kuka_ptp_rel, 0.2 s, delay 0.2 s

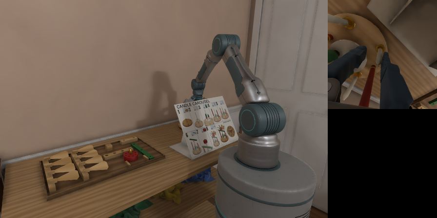R joints 16 39 94 0 47 -47, 599 -166 93, 0 0 -100, -52 86 0, 40. Torso joints 154. Base. Camera -388 686 507, 83 -49 -25, -51 -86 0

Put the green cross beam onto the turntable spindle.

PTP_REL {A1 -0.67, A2 -2.06, A3 -0.34, A4 0.04, A5 2.51, A6 1.63}
